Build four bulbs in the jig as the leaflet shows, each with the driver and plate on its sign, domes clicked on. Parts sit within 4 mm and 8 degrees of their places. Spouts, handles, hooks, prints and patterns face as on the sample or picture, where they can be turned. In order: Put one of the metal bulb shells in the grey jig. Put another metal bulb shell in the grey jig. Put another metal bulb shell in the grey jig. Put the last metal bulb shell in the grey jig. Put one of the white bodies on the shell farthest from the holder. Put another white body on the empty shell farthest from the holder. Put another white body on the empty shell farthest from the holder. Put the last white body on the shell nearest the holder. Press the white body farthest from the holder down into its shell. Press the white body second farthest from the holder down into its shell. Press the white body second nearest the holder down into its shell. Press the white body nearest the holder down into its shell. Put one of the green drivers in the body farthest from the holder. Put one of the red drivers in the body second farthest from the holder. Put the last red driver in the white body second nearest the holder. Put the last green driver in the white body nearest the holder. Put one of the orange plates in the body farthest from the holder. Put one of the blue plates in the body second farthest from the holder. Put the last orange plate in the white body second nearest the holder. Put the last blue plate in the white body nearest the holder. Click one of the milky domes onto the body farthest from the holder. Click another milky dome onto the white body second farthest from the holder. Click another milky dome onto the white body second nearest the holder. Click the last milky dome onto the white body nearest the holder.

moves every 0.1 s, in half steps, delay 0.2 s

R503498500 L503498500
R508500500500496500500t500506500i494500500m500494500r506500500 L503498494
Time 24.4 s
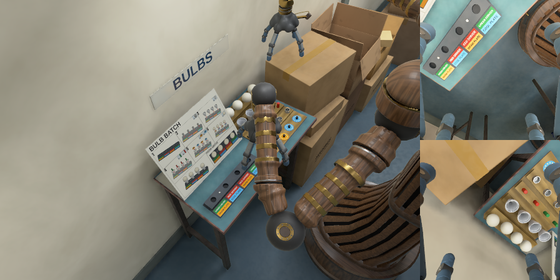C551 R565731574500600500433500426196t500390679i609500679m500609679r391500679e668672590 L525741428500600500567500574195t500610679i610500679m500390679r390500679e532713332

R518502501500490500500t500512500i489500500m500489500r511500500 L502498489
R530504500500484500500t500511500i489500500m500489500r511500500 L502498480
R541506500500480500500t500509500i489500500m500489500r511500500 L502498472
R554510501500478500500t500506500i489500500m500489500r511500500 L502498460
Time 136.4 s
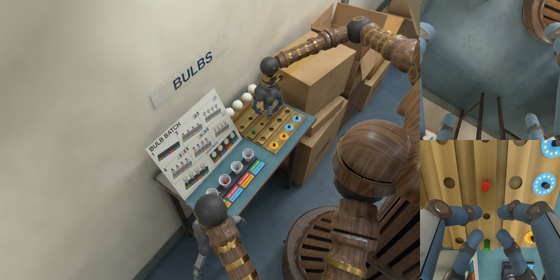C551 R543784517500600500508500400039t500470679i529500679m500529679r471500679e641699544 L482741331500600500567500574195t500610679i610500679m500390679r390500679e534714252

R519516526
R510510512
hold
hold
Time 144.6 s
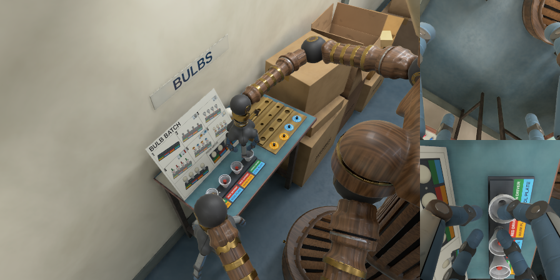C551 R508780460500600500508500400039t500471679i529500679m500529679r471500679e591701522 L482741331500600500567500574195t500610679i610500679m500390679r390500679e534713252

R541510594
R538512588
R533512575
R527514561
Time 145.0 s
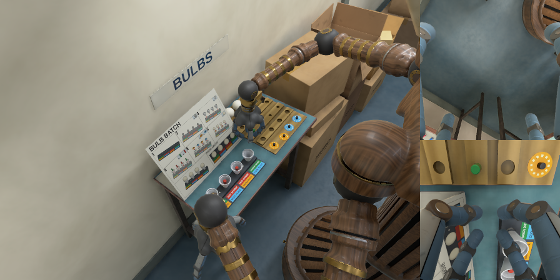C551 R516782481500600500508500400039t500471679i529500679m500529679r471500679e607701533 L482741331500600500567500574195t500610679i610500679m500390679r390500679e534714252

R521518545e526500511
R515518528
R509510514
hold
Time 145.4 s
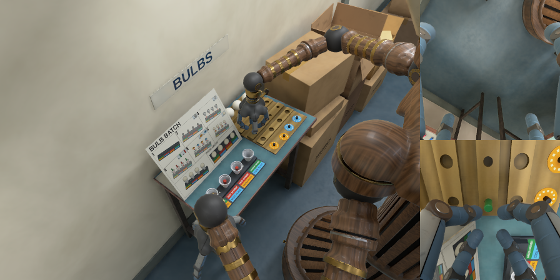C551 R522786495500600500508500400039t500471679i529500679m500529679r471500679e617702537 L482741331500600500567500574195t500610679i610500679m500390679r390500679e534714252

hold
R501512499t500503500i498500500m500497500r503500500
R501528499t500505500i496500500m500495500r505500500
R501530499t500505500i496500500r505500500
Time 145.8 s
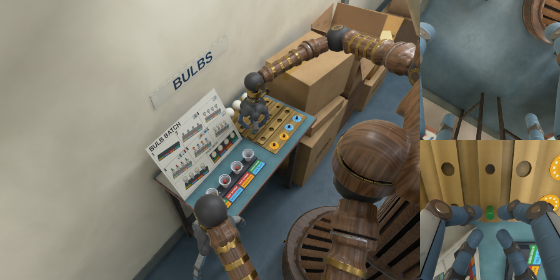C551 R523788496500600500508500400039t500471679i529500679m500529679r471500679e618702537 L482741331500600500567500574195t500610679i610500679m500390679r390500679e534714252

R503524500t500505500i495500500m500495500r506500500
R503514500t500505500i495500500m500495500r506500500
R503508500t500505500i495500500m500495500r506500500
Rt500505500i495500500m500495500r506500500
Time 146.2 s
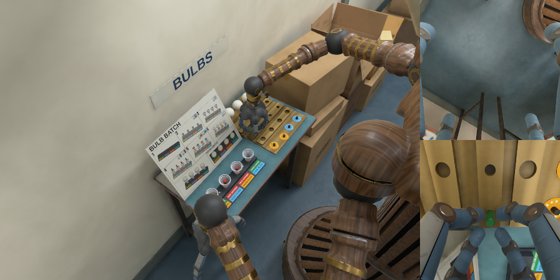C551 R523794496500600500508500400028t500476679i525500679m500524679r476500679e618706536 L482741331500600500567500574195t500610679i610500679m500390679r390500679e534714252

Rt500505500i495500500m500495500r506500500
Rt500505500i495500500m500494500r506500500
Rt500505500i495500500m500494500r507500499
Ri494500500m500497500r507500499
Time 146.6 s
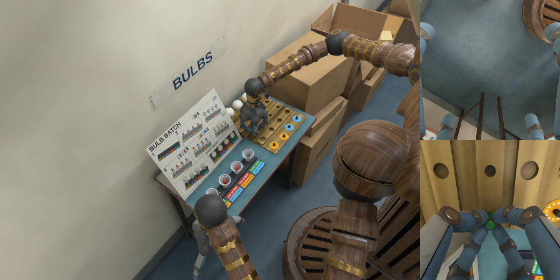C551 R523795496500600500508500400017t500482679i519500679m500518679r483500680e618706536 L482741331500600500567500574195t500610679i610500679m500390679r390500679e534714252

Rt500503498i496500498m500496497r505500497
Rt500506496i492500495m500491494r509500494
Rt500508494i488500491m500486491r513500491
R503498500t500508495m500487493
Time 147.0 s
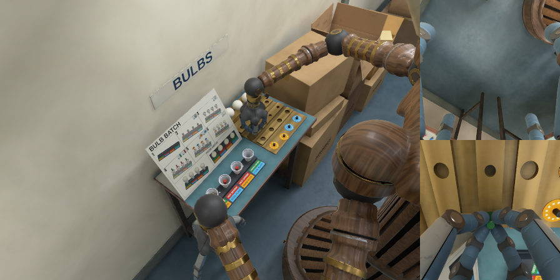C551 R523795496500600500508500400012t500485680i517500680m500516680r486500681e618706536 L482741331500600500567500574195t500610679i610500679m500390679r390500679e534714252

R503488500
R503476500i489501494
R503468497
R501464493
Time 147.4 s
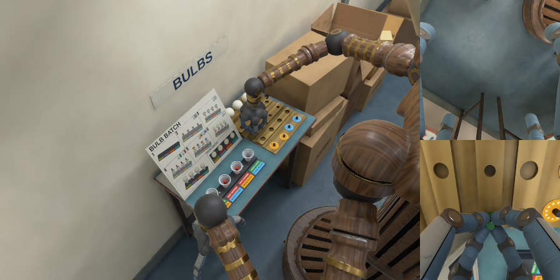C551 R523794496500600500508500400010t500486678i516500678m500515679r487500679e618706536 L482741331500600500567500574195t500610679i610500679m500390679r390500679e534714252

R497464480e483480501
R493466466
R488466448
R485464434
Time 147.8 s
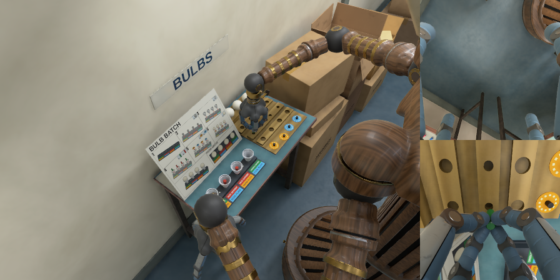C551 R523788495500600500507500400010t500486678i516500678m500515679r487500679e617702537 L482741331500600500567500574195t500610679i610500679m500390679r390500679e534714252

R483462418
R482464411e438488472
R482468411e438488469
R482474417e442492468
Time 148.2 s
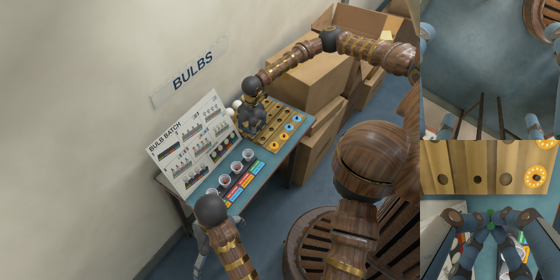C551 R519779480500600500508500400010t500486678i516500678m500515679r487500679e608700533 L482741331500600500567500574195t500610679i610500679m500390679r390500679e534714252

R484482430
R488488442
R493498458
R498506473
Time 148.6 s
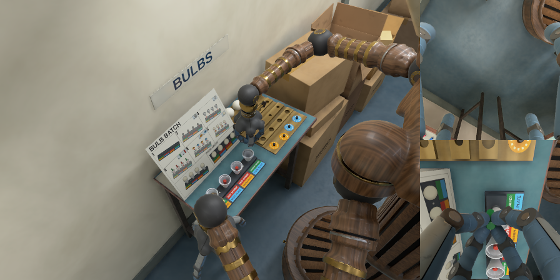C551 R514774462500600500508500400010t500486678i516500678m500515679r487500679e596698527 L482741331500600500567500574195t500610679i610500679m500390679r390500679e534713252

R500506489
hold
hold
hold
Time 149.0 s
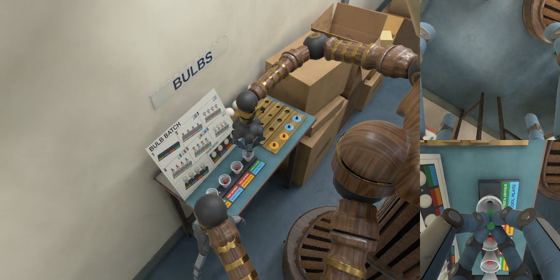C551 R513774455500600500508500400010t500486678i516500678m500515679r487500679e592699523 L482741331500600500567500574195t500610679i610500679m500390679r390500679e534713252

R503508500
R501518501
R501526501
R503530500
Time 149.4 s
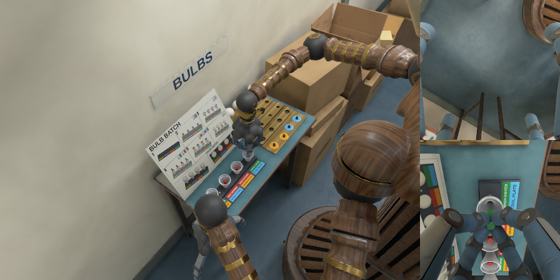C551 R513776455500600500508500400010t500486678i516500678m500515679r487500679e592700523 L482741331500600500567500574195t500610679i610500679m500390679r390500679e534713252

R503530500
R503524500
R503516500e497502497
R503510500
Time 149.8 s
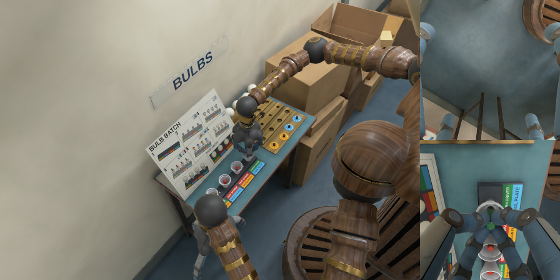C551 R513782455500600500508500400010t500486678i516500678m500515679r487500679e592703522 L482741331500600500567500574195t500610679i610500679m500390679r390500679e534713252

R503504500
hold
Ri489500494
hold
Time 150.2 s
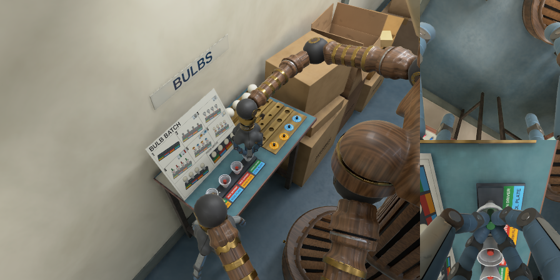C551 R513784455500600500508500400010t500486678i516500678m500515679r487500679e592704522 L482741331500600500567500574195t500610679i610500679m500390679r390500679e534714252

R501500501t500506497i491500496m500491495r509500495
Rt500502499i497500499m500497499r503500499
R503502500t500499500i501500500m500501500r499500500
Rt500499500m500501500r499500500
Rt500498499i502500499m500502499r498500499
Rt500498500i502500500m500502500r498500500
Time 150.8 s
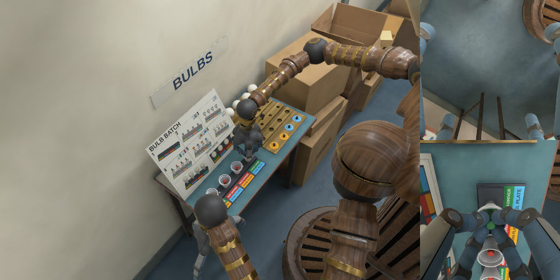C551 R513785455500600500508500400013t500484679i517500679m500516679r485500679e592704522 L482741331500600500567500574195t500610679i610500679m500390679r390500679e534714252

Rt500495500i505500500m500505500r493500500
R503494500r494500500
R503488500t500496500i505500500m500505500r494500500
R503486500
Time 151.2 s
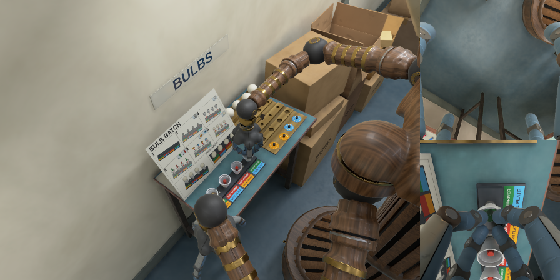C551 R513785455500600500508500400018t500481678i520500678m500519678r482500679e592704522 L482741331500600500567500574195t500610679i610500679m500390679r390500679e534714252

R503486500i500500501m500501500r499500500
R503490500
hold
hold
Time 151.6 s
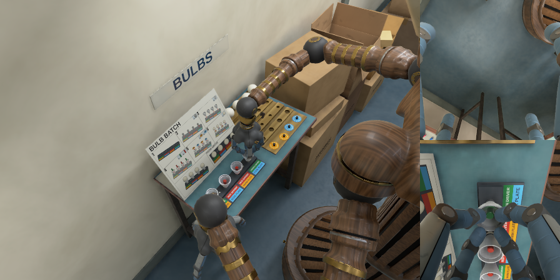C551 R513782455500600500508500400025t500478678i523500679m500522679r478500679e592703522 L482741331500600500567500574195t500610679i610500679m500390679r390500679e534714252

R509492505t500496500i503500499m500503500r497500500
R517488511t500493500i507500499m500507500r493500500
R530490520
R543496530
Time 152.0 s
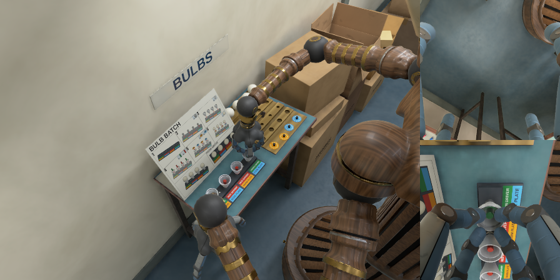C551 R514781456500600500508500400028t500476678i523500679m500523679r477500679e593703523 L482741331500600500567500574195t500610679i610500679m500390679r390500679e534714252

R555502538
R566508543e561500535
R574512550e569496537
R578514554
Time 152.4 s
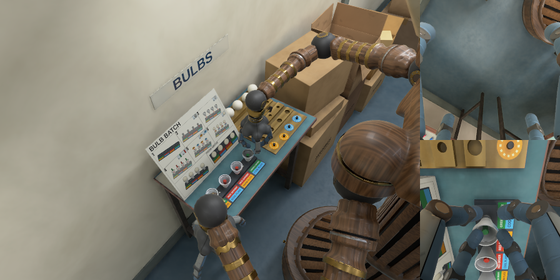C551 R523781463500600500508500400038t500471678i529500678m500529679r471500679e602703529 L482741331500600500567500574195t500610679i610500679m500390679r390500679e534714252

R580516556
R581516557
R578516554
R572518549e578494522
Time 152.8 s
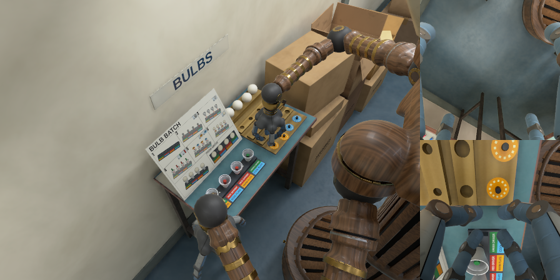C551 R540784475499600500508500400038t500471678i529500678m500529679r471500679e620704538 L482741331500600500567500574195t500610679i610500679m500390679r390500679e534714252

R562518542
R551514537
R539514526
R527512518
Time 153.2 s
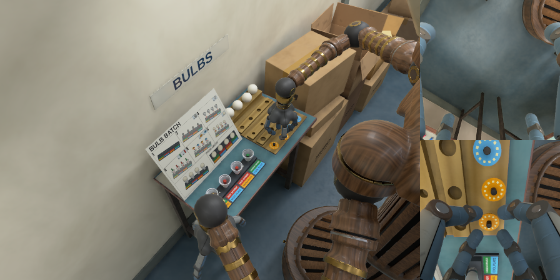C551 R555789485499600500508500400038t500471678i529500678m500529679r471500679e639703543 L482741331500600500567500574195t500610679i610500679m500390679r390500679e534714252

R516508509
hold
hold
hold
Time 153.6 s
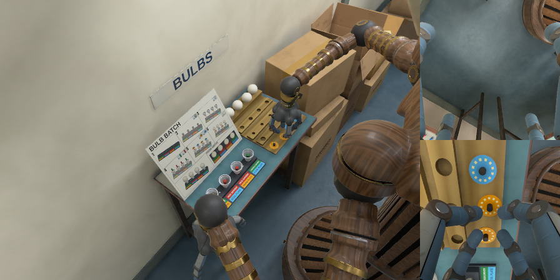C551 R560791489500600500508500400038t500471678i529500678m500529679r471500679e647703543 L482741331500600500567500574195t500610679i610500679m500390679r390500679e534714252

R504512504t500504500i496500500m500495500r505500500
R506526508
R507536507r505500500
R506538503t500504501i496500501m500495500r505500500
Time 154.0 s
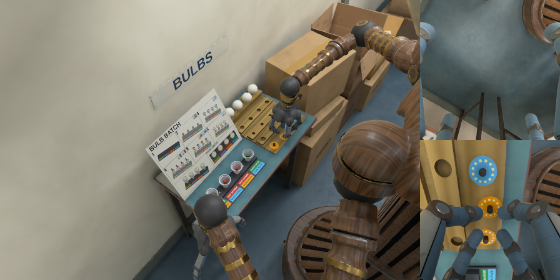C551 R560793489500600500508500400035t500473678i528500678m500527679r473500679e647704543 L482741331500600500567500574195t500610679i610500679m500390679r390500679e534714252

R504532501i496500501m500495500r505500500
R501524501t500504500i495500500m500495500r505500500
R503512500t500506500i494500500m500495500r506500500
Ri494500500m500495500r506500500
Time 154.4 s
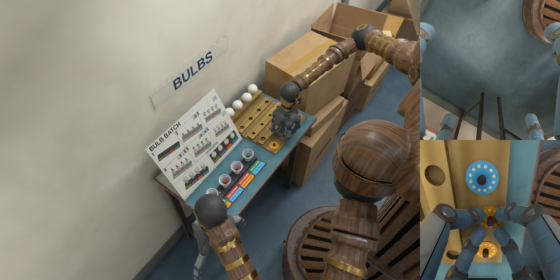C551 R561801490500600500508500400025t500478679i524500679m500522679r478500679e648708542 L482741331500600500567500574195t500610679i610500679m500390679r390500679e534714252

Rt500500499i495500500m500495500r506500500
Ri494500500m500494500r506500500
Ri494500499m500500499r506500499
Rt500499501i494500500r506500500
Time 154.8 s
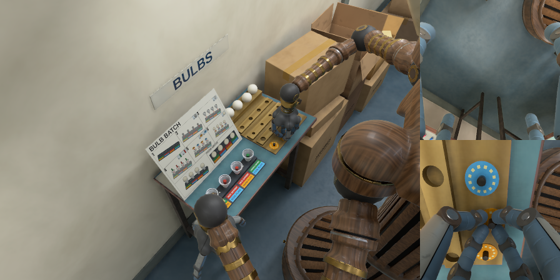C551 R561801490500600500508500400016t500481679i517500679m500517679r485500679e648709542 L482741331500600500567500574195t500610679i610500679m500390679r390500679e534714252

Rt500504499i494500496m500493496r507500496
Rt500509496i487500492m500485493r513500492
Rt500512493i482500487m500481490r518500487
Rt500508495
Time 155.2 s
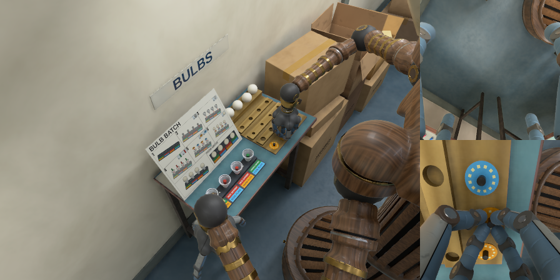C551 R561801490500600500508500400013t500482678i515499680m500515678r488499680e648708542 L482741331500600500567500574195t500610679i610500679m500390679r390500679e534714252

R503498500r517502489
R501486499i483502490
R501474499
R498460496
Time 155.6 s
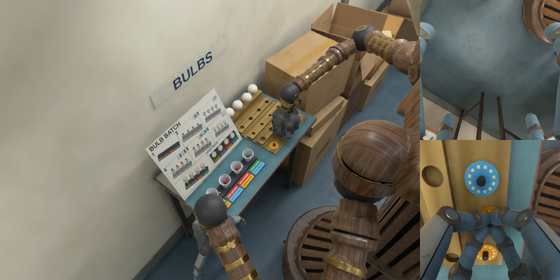C551 R561801490500600500508500400007t500485676i514498678m500512677r488498678e648709542 L482741331500600500567500574195t500610679i610500679m500390679r390500679e534714252

R493450493i483503490
R478450479
R462454462e439484498
R443460447e412488489
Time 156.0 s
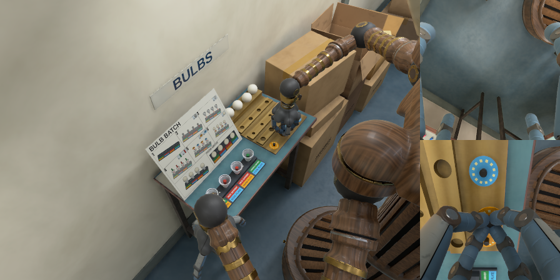C551 R560793489500600500508500400007t500485676i514498678m500512677r488498678e647705543 L482741331500600500567500574195t500610679i610500679m500390679r390500679e534714252

R433466437
R428474430
R427480429
R427484429
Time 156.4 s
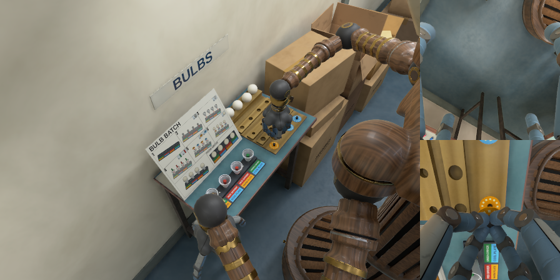C551 R545784476500600500508500400007t500485676i514498678m500512677r488498678e630703541 L482741331500600500567500574195t500610679i610500679m500390679r390500679e534713252

R427486429e402502455
R426488427e404496451
R424488429e408496446
R427488429e412496442
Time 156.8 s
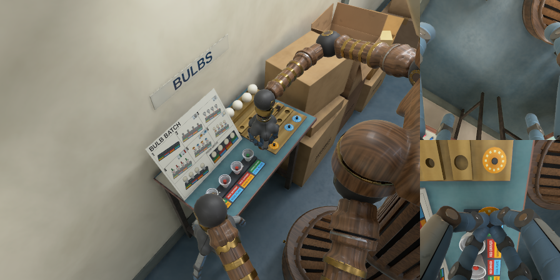C551 R528781460501600500508500400007t500485676i514498678m500512677r488498678e607704532 L482741331500600500567500574195t500610679i610500679m500390679r390500679e534713252

R427486429e416496438
R427486429e419492435
R427488429t500505497m500484491r517503490
R424486429
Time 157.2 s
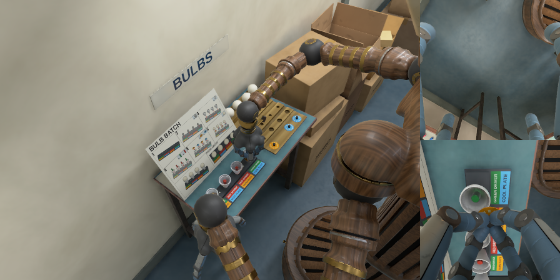C551 R511778444501600500508500400007t500485676i514498678m500512677r488498678e587703519 L482741331500600500567500574195t500610679i610500679m500390679r390500679e534713252

R426488430
R426488430e434484419
R427488429e437480416
R427488432e444482414
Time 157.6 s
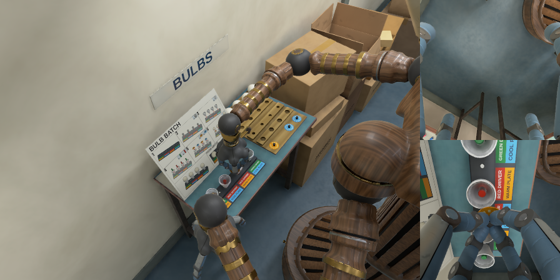C551 R496776430501600500508500400007t500485676i514498678m500511677r488498679e571701502 L482741331500600500567500574195t500610679i610500679m500390679r390500679e534713252

R431492436
R440496444
R450502453
R465506467
